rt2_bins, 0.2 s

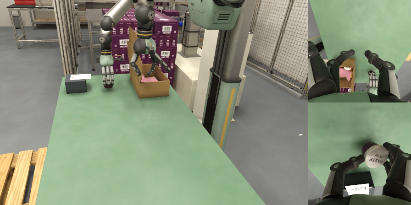R 612 -81 60, 0 7 -100, -1 100 7, 53, tips 0 4 132, 23 63 145, 0 74 144, -23 65 146. L 475 297 240, -1 1 -100, 100 1 -1, 24, tips 0 22 145, 23 -103 129, 0 -20 147, -23 -102 129. Base. Camera 667 1181 587, -23 -85 -48, -97 24 4

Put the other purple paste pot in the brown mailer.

0 128 127 157 134 127 128 178 128 128 128 128 128 128 128 128 128 128 128 128 128 128 128 128 128 128 206 128 128 128 128 128 128 128 128 128 128 128 128 128 128 128
